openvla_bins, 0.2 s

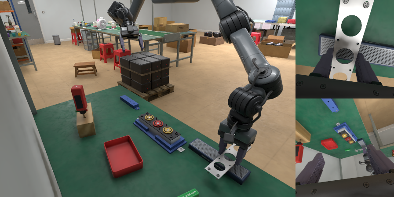R -81 -275 953, 22 96 -19, 95 -17 27, 94. L 280 192 588, 2 88 47, -62 -36 70, 49. Base. Camera 515, -2 -88 -47

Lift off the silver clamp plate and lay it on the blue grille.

128 128 128 128 128 128 255 128 131 130 128 128 128 107 128 128 128
